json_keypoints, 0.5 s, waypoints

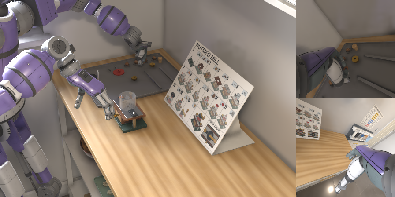R 457 -154 315, 0 0 -100, 100 0 0, 96, tips 15 -12 123, 21 106 124, 4 106 125, -13 107 122. L 285 673 29, 0 0 -100, 10 -100 0, 4, tips 18 -32 107, 19 -60 108, 6 -44 67, -10 -42 60. Base. Camera 1050 -1220 1120, -31 79 -54, 93 36 0
{"right": {"points": [457.3, -154.2, 435.3, 399.4, -154.5, 315.3, 515.4, -154.4, 315.3], "thumb": [14.9, -12.0, 123.1], "index": [21.1, 105.7, 124.2], "middle": [4.0, 106.3, 125.3], "ring": [-12.5, 106.7, 121.6]}, "left": {"points": [284.8, 672.6, 148.6, 286.1, 660.4, 28.6, 283.7, 684.8, 28.6], "thumb": [17.9, -32.3, 106.6], "index": [18.7, -59.5, 108.0], "middle": [6.3, -44.0, 67.0], "ring": [-9.8, -41.6, 59.9]}, "base": [0.0, 0.0, 0.000]}

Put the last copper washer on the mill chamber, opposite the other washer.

{"right": {"points": [457.0, -154.2, 435.3, 399.3, -154.5, 315.1, 515.3, -154.4, 315.4]}, "left": {"points": [339.0, 509.3, 209.7, 336.1, 498.6, 89.8, 342.3, 519.1, 89.7], "thumb": [17.4, -34.8, 105.1], "index": [18.7, -55.5, 106.0], "middle": [6.3, -43.8, 66.3], "ring": [-9.8, -41.6, 60.0]}, "base": [0.0, -0.1, 0.000]}
